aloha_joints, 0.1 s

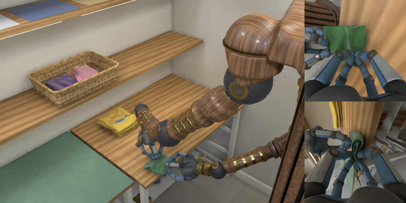R joints -27 -13 -18 77 -96 -32 -30, 522 58 36, 91 20 -36, -40 64 -66, 27, tips 0 -23 178, 21 0 176, 0 24 176, -24 0 176. L joints 5 36 -50 47 37 -89 -91, 629 59 33, -31 -1 -95, 47 87 -16, 7, tips 0 13 179, 13 0 179, 1 -14 179, -11 0 178. Torso joints 580. Base. Camera -221 910 1196, 59 -59 -55, -72 -70 -3
[0.094, 0.634, -0.868, 0.812, 0.650, -1.560, -1.589, 0.04, 0.000, 0.013, 0.179, 0.013, 0.000, 0.179, 0.001, -0.014, 0.179, -0.011, 0.000, 0.178, -0.475, -0.224, -0.310, 1.338, -1.672, -0.551, -0.519, 0.14, 0.000, -0.023, 0.178, 0.021, 0.000, 0.176, 0.000, 0.024, 0.176, -0.024, 0.000, 0.176, 0.580, 0.000, 0.000, 0.000]

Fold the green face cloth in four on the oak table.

[0.093, 0.634, -0.868, 0.810, 0.650, -1.558, -1.590, 0.03, 0.000, 0.013, 0.179, 0.013, 0.000, 0.179, 0.000, -0.013, 0.178, -0.011, 0.000, 0.179, -0.472, -0.209, -0.308, 1.326, -1.666, -0.545, -0.522, 0.15, 0.000, -0.023, 0.178, 0.023, 0.000, 0.178, 0.000, 0.025, 0.177, -0.025, 0.000, 0.177, 0.580, 0.000, 0.000, 0.000]
